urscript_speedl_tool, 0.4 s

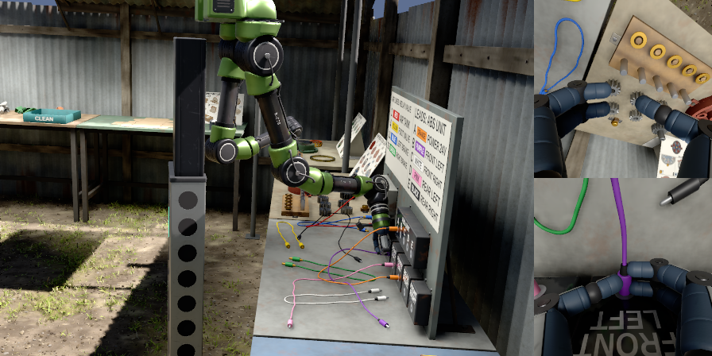R 432 713 1842, 13 99 1, -3 0 100, 4, tips 0 -9 125, 12 12 130, -12 12 130. L 145 574 2415, 25 96 9, -35 0 94, 24, tips 0 21 129, 12 -20 130, -12 -20 131. Base. Camera 766, 1 24 97, 100 -5 0

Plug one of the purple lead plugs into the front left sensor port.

speedl(in_tool([0.013, 0.002, 0.004, 0.00, 0.00, 0.00]), a=5) # right
rq_move(255) # right
set_thumb([0.000, 0.000, 0.000]) # right
set_index([0.000, 0.000, 0.000]) # right
set_middle([0.000, 0.000, 0.000]) # right
speedl(in_tool([0.001, 0.001, 0.000, 0.00, 0.00, 0.00]), a=5) # left
rq_move(205) # left
set_thumb([0.000, 0.000, 0.000]) # left
set_index([0.000, 0.000, 0.000]) # left
set_middle([0.000, 0.000, 0.000]) # left
set_base([0.000, 0.000, 0.000])
